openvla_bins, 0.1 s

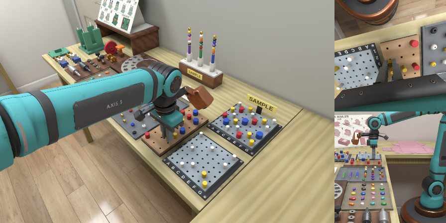R 0 84 726, 5 76 64, -66 -46 60, 12. Camera 565, -6 -76 -65

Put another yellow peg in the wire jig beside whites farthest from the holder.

134 125 123 128 128 128 1
